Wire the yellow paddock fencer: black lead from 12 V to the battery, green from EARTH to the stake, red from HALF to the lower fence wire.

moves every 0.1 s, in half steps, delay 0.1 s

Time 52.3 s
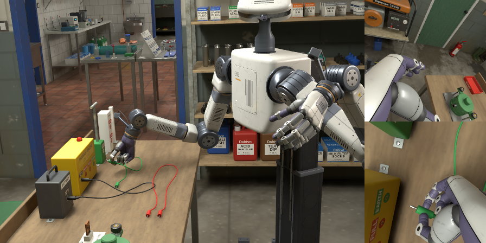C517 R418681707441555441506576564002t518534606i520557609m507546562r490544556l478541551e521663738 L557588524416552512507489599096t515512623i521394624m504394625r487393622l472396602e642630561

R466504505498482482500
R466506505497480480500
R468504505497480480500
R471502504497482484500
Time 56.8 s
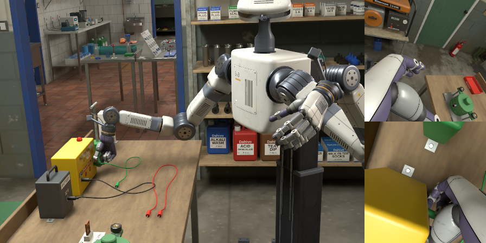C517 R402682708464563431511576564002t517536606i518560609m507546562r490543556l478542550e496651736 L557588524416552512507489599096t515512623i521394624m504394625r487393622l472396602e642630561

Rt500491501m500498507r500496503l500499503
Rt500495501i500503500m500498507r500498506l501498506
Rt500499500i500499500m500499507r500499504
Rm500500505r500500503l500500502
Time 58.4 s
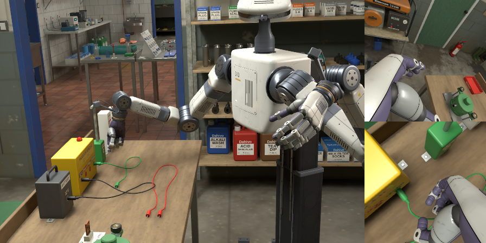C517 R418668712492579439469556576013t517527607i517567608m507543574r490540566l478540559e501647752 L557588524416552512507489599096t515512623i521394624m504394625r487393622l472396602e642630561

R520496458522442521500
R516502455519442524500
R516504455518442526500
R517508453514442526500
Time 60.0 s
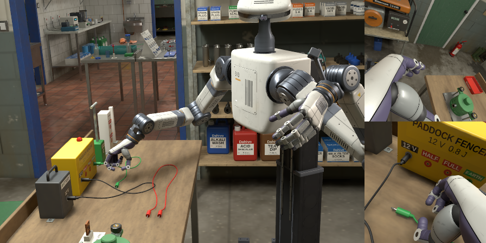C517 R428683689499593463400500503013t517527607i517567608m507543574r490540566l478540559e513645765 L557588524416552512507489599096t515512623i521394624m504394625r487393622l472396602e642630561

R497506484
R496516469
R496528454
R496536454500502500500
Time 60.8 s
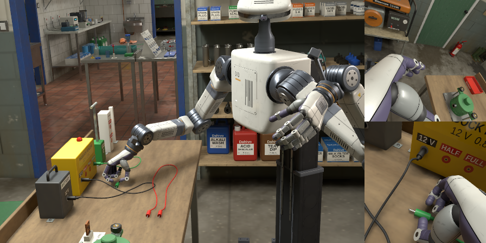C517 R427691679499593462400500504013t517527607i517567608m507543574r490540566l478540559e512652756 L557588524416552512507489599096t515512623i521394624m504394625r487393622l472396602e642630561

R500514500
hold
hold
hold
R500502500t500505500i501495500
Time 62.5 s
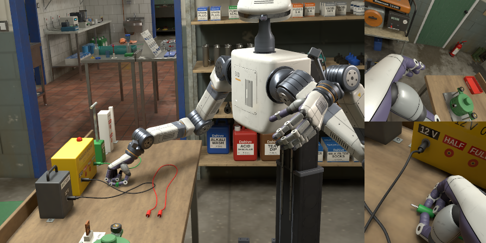C517 R427695679499593462400500504000t518536605i519557607m507543570r490540562l479540556e513653755 L557588524416552512507489599096t515512623i521394624m504394625r487393622l472396602e642630561

Rm500500497r500500497l500501498
Rm500500497r500500497l500501498
Ri507472477m500500497l500501498
Rm500500497r499501498l500501498
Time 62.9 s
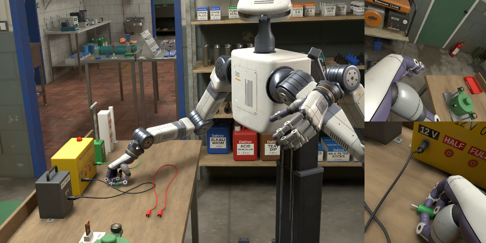C517 R427695679499593462400500504000t518536605i519558607m507543566r491540559l479541553e513653755 L557588524416552512507489599096t515512623i521394624m504394625r487393622l472396602e642630561

R499490502
R499478504m500501498r500501499l500501498
R498454512499506497500
R501438522498514493500m500501499r500501499
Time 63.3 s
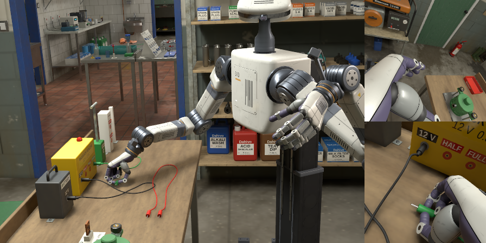C517 R427693680499593462400500504000t518536605i518558607m507544563r490541557l478542551e513652755 L557588524416552512507489599096t515512623i521394624m504394625r487393622l472396602e642630561

R500428540497528486500
R502432558495542479500e490484516
R501444568491552473500t504526480r500502499e495488513
R502456571489556472500e498492510
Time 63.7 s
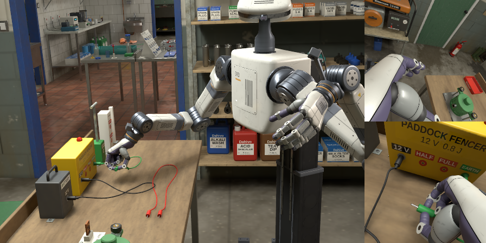C517 R427681687500592460402508520000t518536605i518558607m507545563r490542556l478542551e511650758 L557588524416552512507489599096t515512623i521394624m504394625r487393622l472396602e642630561

R502468571484556473500
R504476572483556477500
R504484570480556478500
R504486570480558480500
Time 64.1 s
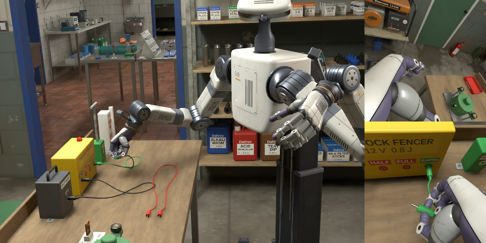C517 R428674702498587450422530555000t518536605i518558607m507545563r490543556l478542550e512649760 L557588524416552512507489599096t515512623i521394624m504394625r487393622l472396602e642630561

R505492568477558481500
R504496570476556485500
R504502570474556489500
R506504570474556490500
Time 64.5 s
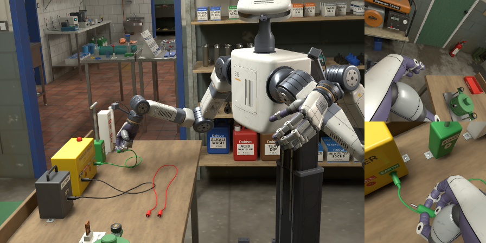C517 R428672714487579440451548573000t518536605i518558607m507545563r490543556l478542550e517651759 L557588524416552512507489599096t515512623i521394624m504394625r487393622l472396602e642630561

R508510571471558492500
R508514571472556494500
R507520575471556498500e546522485
R503524578472556500500
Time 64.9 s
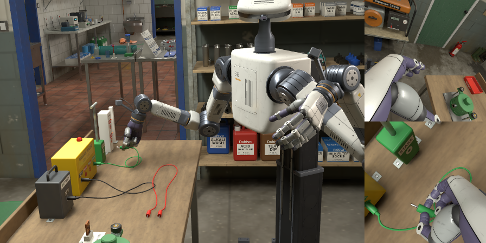C517 R429673728466568435483564575000t518536605i518558607m507545563r490543556l478542550e524656757 L557588524416552512507489599096t515512623i521394624m504394625r487393622l472396602e642630561

R499528578475552504500
R491530576479544505500
R480528561486530503500
R469524544493516502500
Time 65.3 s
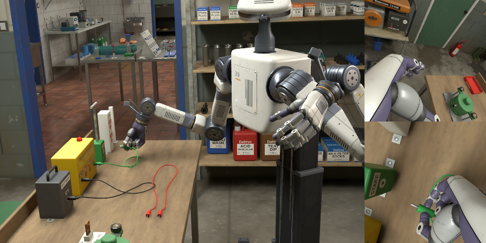C517 R428677741446557438502574567000t518536605i518558607m507545563r490543556l478542550e531660753 L557588524416552512507489599096t515512623i521394624m504394625r487393622l472396602e642630561

R472514524497506501500
R486506510
hold
hold
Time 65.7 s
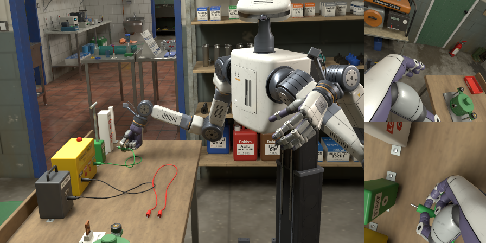C517 R423680747441554440507577564000t518536605i518558607m507545563r490543556l478542550e529660752 L557588524416552512507489599096t515512623i521394624m504394625r487393622l472396602e642630561

hold
hold
hold
hold
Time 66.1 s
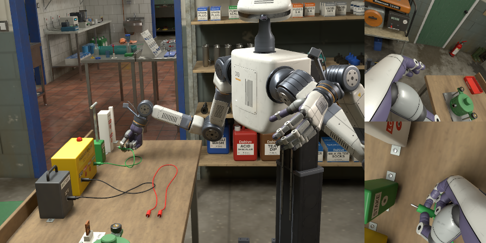C517 R423680747441555440507577564000t518536605i518558607m507545563r490543556l478542550e529660752 L557588524416552512507489599096t515512623i521394624m504394625r487393622l472396602e642630561

hold
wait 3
R486502497499494496500
R474506497500488489500
R463506497499482485500
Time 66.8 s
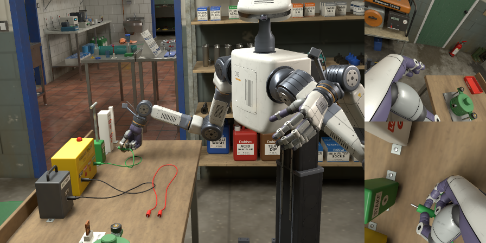C517 R422681747444555439506577564000t518536605i518558607m507545563r490543556l478542550e528659752 L557588524416552512507489599096t515512623i521394624m504394625r487393622l472396602e642630561

R463506497498478482500
R463504497498478482500
R465502498500482483500
R468502499500488489500
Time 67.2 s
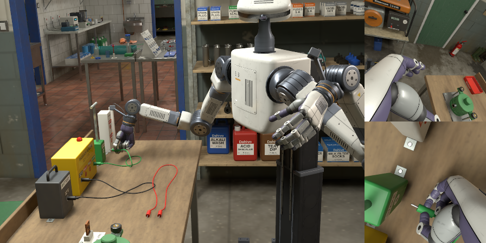C517 R415682746459560432507577564000t518536605i518558607m507545563r490543556l478542550e516654755 L557588524416552512507489599096t515512623i521394624m504394625r487393622l472396602e642630561

R474500501500494494500
R480500501
R482500502
R487500502
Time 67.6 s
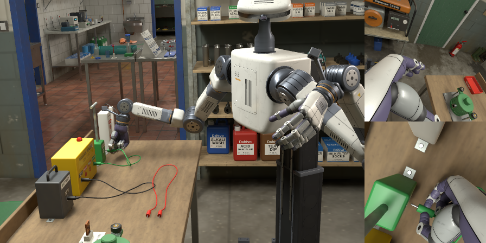C517 R411682746465562430507576564000t518536605i518558607m507545563r490543556l478542550e508650755 L557588524416552512507489599096t515512623i521394624m504394625r487393622l472396602e642630561

R489500502
R489500500
R487498502
hold
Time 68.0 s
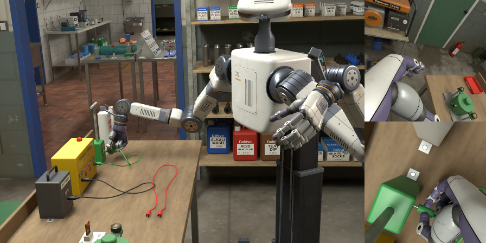C517 R409683746464562430507576564000t518536605i518558608m507545563r490543556l478542550e506649754 L557588524416552512507489599096t515512623i521394624m504394625r487393622l472396602e642630561

Rt504526481i507472476
hold
hold
R494496500
R487496500501502498500
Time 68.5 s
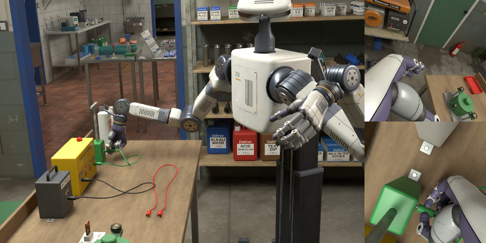C517 R408683746464562430507576564000t518536605i518558608m507545563r490543556l478542550e505649754 L557588524416552512507489599096t515512623i521394624m504394625r487393622l472396602e642630561

R481494499499504496500
R477492498499506496500
R478492496499506496500
R478492496
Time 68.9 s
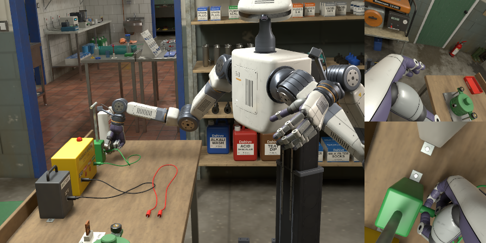C517 R406682746465563431512576564000t517537605i518559608m507545563r490543556l478542550e502647753 L557588524416552512508489599096t515512623i521394624m504394625r487393622l472396602e642630561

R478490496501502498500t505524483i507471475
R478490496t506525480i507471477
R478490496499500502500
hold
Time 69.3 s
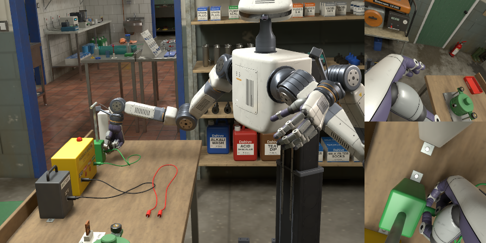C517 R405682746465564432515576564000t514539604i518561608m507545563r490543556l478542550e500646752 L557588524415552512508489599096t515512623i521394624m504394625r487393622l472396602e642630561

hold
hold
R490496498501496504500
R497500501500496506500
R504504501502494507500
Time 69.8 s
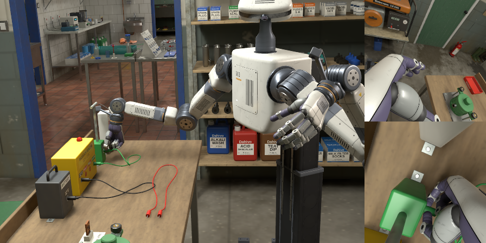C517 R405682746465563431513576563000t514539604i518561608m507545563r490543556l478542550e500646752 L557588524416552512507489599096t515512623i521394624m504394625r487393622l472396602e642630561

R506506502
R506506502501496503500
hold
hold
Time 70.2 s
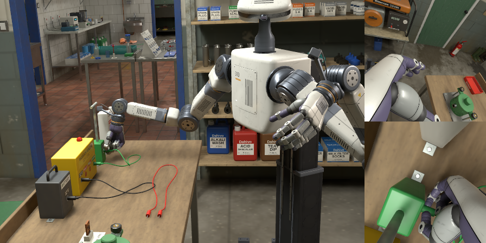C517 R406682746464563431509576564000t516539605i518560607m507545563r490543556l478542550e503647753 L557588524416552512507489599096t515512623i521394624m504394625r487393622l472396602e642630561

Rt504519486i505476485
R501504503t501507496i501491496
Rt500499500i500501500
Rt500498500i500504500
R502500501t501497501i500506500
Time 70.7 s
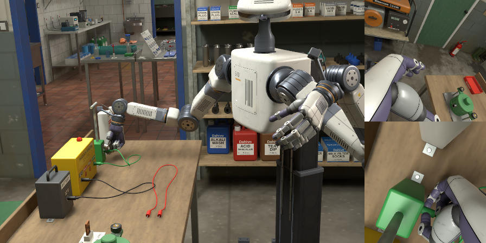C517 R406683746464563431509576564001t516536605i518559608m507545563r490543556l478542550e503647753 L557588524416552512507489599096t515512623i521394624m504394625r487393622l472396602e642630561

Rt501491501i499508500m500499505r500498504l500498504
Rt501490501i499504500m500498507l500499503
R500500500t501494500m500498507r500498507l501498505
Rt501499500m499500506r500500504l500499503
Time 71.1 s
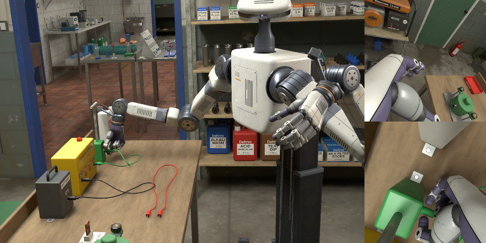C517 R406683747465563431510576564013t517528606i517567608m507543567r490542559l478541553e503648753 L557588524416552512507489599096t515512623i521394624m504394625r487393622l472396602e642630561

R505496504m499501504r500500504e507498511
R513488511t500501500m500501503l500500502
R528472521r500500502
R549454529
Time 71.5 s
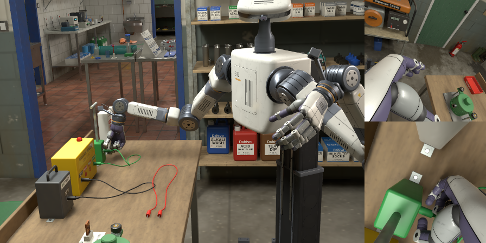C517 R407682747464563431510576564014t517526606i517567608m506543573r490541564l478539556e504647755 L557588524416552512507489599096t515512623i521394624m504394625r487393622l472396602e642630561

R567444516501498503500r500499501l500500502
R579442486503492503500r500499501
R581452447509486505500
R574468414514478509500l501500501
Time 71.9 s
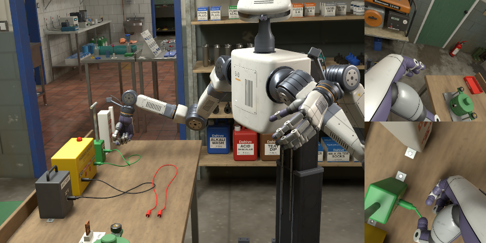C517 R419672750465563431508575565013t517527606i517567608m507543574r490540565l478539559e513649760 L557588524416552512507489599096t515512623i521394624m504394625r487393622l472396602e642630561

R564484394517472513500
R556492386518466515500
R553496390517464517500e537514497
R551498391518462521500
